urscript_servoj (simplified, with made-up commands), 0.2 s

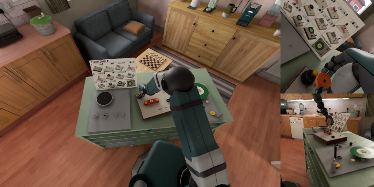R joints -49 56 99 -12 0, 440 465 132, 0 0 -100, 65 76 0, 32, tips 15 22 124, 24 69 125, 6 70 125. Torso joints 845. Base. Head 32 58. Camera -1 210 943, 45 28 -85, 53 -85 0
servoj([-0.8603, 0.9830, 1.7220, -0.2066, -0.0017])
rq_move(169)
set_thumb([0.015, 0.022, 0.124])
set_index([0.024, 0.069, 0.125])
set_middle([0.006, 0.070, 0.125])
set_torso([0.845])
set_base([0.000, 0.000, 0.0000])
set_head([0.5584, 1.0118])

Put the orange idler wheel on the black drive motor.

servoj([-0.8613, 0.9960, 1.7091, -0.2067, -0.0009])
rq_move(207)
set_thumb([0.016, 0.035, 0.121])
set_index([0.023, 0.063, 0.124])
set_middle([0.006, 0.064, 0.123])
set_base([0.000, 0.000, 0.0001])
set_head([0.5613, 1.0122])
